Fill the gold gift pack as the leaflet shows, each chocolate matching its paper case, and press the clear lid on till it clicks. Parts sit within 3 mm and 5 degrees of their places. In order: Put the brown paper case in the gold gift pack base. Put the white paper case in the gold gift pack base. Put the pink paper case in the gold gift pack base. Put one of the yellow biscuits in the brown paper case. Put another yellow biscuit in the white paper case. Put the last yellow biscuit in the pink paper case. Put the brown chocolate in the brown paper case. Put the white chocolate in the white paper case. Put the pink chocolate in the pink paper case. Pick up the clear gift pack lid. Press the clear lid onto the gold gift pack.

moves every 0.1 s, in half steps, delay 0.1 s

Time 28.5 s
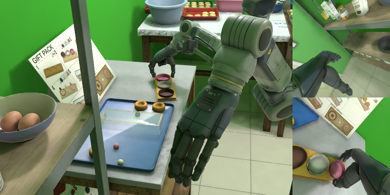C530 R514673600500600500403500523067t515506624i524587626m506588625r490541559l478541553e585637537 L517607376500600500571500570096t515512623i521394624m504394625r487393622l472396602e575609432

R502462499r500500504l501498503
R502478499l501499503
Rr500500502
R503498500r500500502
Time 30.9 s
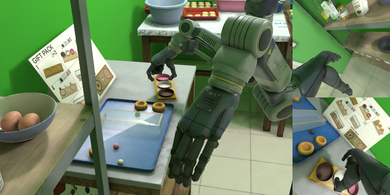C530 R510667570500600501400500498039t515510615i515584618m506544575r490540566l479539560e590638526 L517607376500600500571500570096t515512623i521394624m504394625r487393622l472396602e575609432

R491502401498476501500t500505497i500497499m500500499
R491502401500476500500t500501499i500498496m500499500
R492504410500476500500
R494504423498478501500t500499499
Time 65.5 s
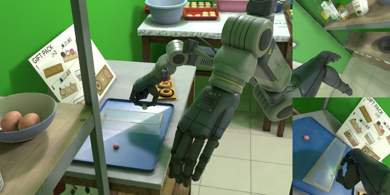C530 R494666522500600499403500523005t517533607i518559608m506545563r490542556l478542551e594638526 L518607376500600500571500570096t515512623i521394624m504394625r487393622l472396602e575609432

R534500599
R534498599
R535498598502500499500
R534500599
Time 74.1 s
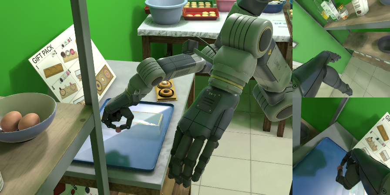C530 R472666490500600500403500523004t518532607i518559608m507543566r490540558l479540553e556629532 L517607376500600500571500570096t515512623i521394624m504394625r487393622l472396602e575609432

R541498603m500501498r500501498l500501498
R540498604
R540498604
R540500601t500507496m500501499r499502499l500501499
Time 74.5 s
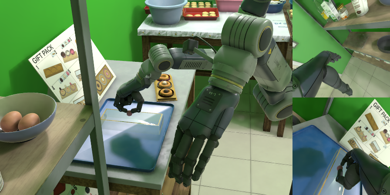C530 R480666513500600500403500523005t518532607i518559608m507544563r490541556l478541551e575635535 L518607376500600500571500570096t515512623i521394624m504394625r487393622l472396602e575609432

R540500601
R540498604
R540500604
R541500603
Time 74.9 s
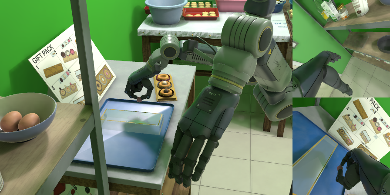C530 R489666535500600500403500523005t518532607i518559608m507545563r490543556l478542550e588637530 L518607376500600500571500570096t515512623i521394624m504394625r487393622l472396602e575609432

R541500603
R540498604
R540498604
R541498603
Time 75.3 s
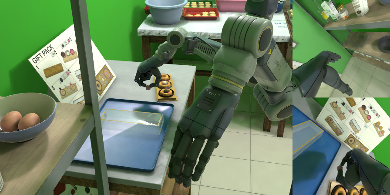C530 R498666558500600500403500523005t518532607i518559608m507545563r490543556l478542550e592638526 L517607376500600500571500570096t515512623i521394624m504394625r487393622l472396602e575609432

R541498603
R540498604
R540500604
R539502600
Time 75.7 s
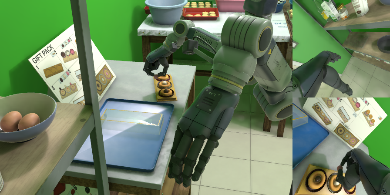C530 R506666581500600500403500523005t518532607i518559608m507545563r490543556l478542550e589637529 L517607376500600500571500570096t515512623i521394624m504394625r487393622l472396602e575609432

R538506595
R531516574
R518528539
R508528514
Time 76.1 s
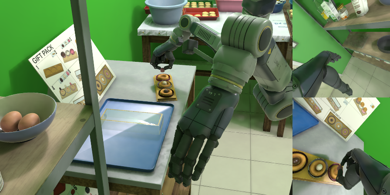C530 R513669599500600500403500523005t518532607i518559608m507545563r490543556l478542550e585636537 L517606376500600500571500570096t515512623i521394624m504394625r487393622l472396602e575609432

R504514502
hold
hold
hold
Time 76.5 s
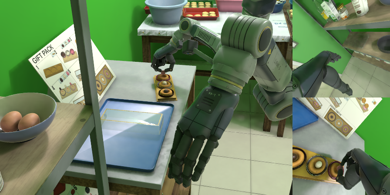C530 R514672600500600500403500523005t518532607i518559608m507545563r490543556l478542550e585636537 L517607376500600500571500570096t515512623i521394624m504394625r487393622l472396602e575609432

R502508499
R502518499
R502522499
R502518499t500505497i501494497
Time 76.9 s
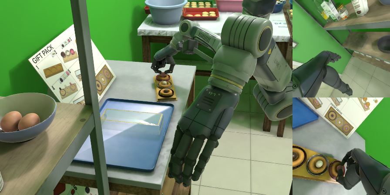C530 R514675600500600500403500523005t518532607i518559608m507545563r490543556l478542550e585636537 L517607376500600500571500570096t515512623i521394624m504394625r487393622l472396602e575609432

Rt500502499i500498499
Rt500499500i500501500
Rt500497500i500502500
Rt500495502i499504500
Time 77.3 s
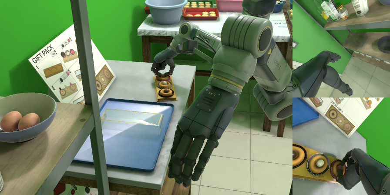C530 R514677600500600500403500523005t518532607i518559608m507545563r490543556l478542550e585637537 L517607376500600500571500570096t515512623i521394624m504394625r487393622l472396602e575609432

Rt500494501i499508500m500499503r500498502l500499502
Rt500497499m500498507r500499504l500499503
Ri500504499m500498507r500497505l501498506
R503492500t500501499m500499507r500499506l501499503
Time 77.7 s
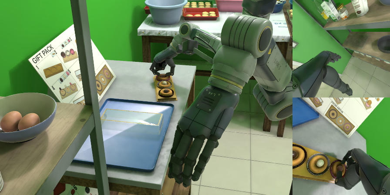C530 R514677600500600500403500523014t518526607i517567608m507544567r490541558l478541553e585637537 L517607376500600500571500570096t515512623i521394624m504394625r487393622l472396602e575609432

R502470499m500500505
R501446494r500500504l500500502
R496438481500494500500
R489446464500486500500r500500502
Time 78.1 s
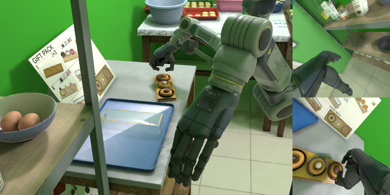C530 R513669599500600500403500523013t518527607i518567607m507543573r490540564l478540556e585636537 L517607376500600500571500570096t515512623i521394624m504394625r487393622l472396602e575609432

R485468452498476501500m500500501r500500502l500500502
R483488446498468501500r500500501
R482498440500466500500
R478498435500466500500l501500501
